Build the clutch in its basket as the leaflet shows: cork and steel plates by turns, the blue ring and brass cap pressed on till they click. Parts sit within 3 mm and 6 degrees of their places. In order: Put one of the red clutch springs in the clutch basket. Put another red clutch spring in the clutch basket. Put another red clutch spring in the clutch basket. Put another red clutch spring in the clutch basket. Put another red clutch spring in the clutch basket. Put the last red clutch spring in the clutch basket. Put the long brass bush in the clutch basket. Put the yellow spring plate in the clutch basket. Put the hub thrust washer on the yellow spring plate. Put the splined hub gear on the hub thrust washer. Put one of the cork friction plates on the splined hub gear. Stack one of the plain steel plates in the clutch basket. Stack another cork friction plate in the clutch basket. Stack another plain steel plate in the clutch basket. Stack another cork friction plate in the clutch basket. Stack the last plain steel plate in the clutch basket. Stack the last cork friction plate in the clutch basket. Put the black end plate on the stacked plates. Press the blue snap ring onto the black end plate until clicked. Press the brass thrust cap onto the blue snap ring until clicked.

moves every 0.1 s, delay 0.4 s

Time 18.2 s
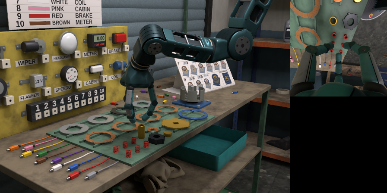C515 R494577480499600495562496422029t500477653i520511653m480511653e567523493

R498512502499493500500
R500509501500497500500
R500504500
R500502500
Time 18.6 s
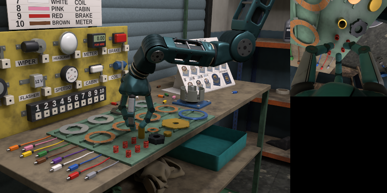C515 R492584482499600491578495437029t500477653i520511653m480511653e569524496

hold
hold
hold
hold
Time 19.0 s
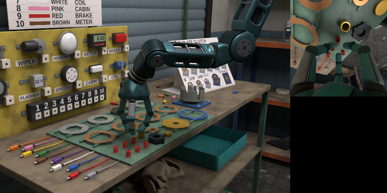C515 R492586482499600491579495440029t500477653i520511653m480511653e569524496

R500501501500496500500
R499503502500493500500
R499505502500491500500
R499507502500491500500
R500508501
R500509500500498500500
